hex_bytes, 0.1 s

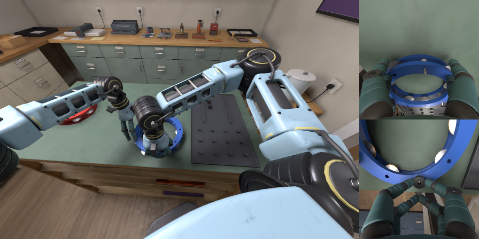R -76 439 212, 0 100 1, 100 0 0, 17, tips 19 -16 130, 19 17 131, -19 5 127, -19 -7 127. L -195 450 346, 21 98 -4, 19 -1 98, 112, tips 19 66 131, 19 -66 131, -19 -67 131, -19 66 131. Base. Head -26 49. Camera 497, 0 76 65, 100 0 0

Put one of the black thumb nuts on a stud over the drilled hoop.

8117D1802801802A99F9A800800800800800800800800800800800800800800800800800800000800800800800800800800800800800800800800800800800800
